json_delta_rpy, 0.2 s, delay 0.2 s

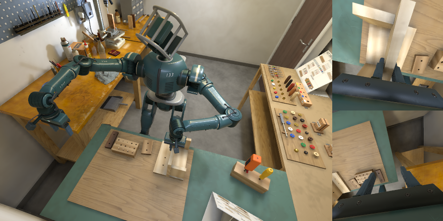R 591 -338 309, -1 -1 -100, -2 -100 1, 70. L 434 185 142, 1 0 -100, 3 -100 0, 20. Base. Camera 904 226 978, -66 -14 -74, -27 96 5

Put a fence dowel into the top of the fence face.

{"right": {"position": {"x": -1.9, "y": 4.2, "z": -2.0}, "rotation": {"roll": 0.0, "pitch": 0.0, "yaw": 1.0}}, "left": {"position": {"x": 0.0, "y": 0.0, "z": -0.8}, "grip": 0.00}}
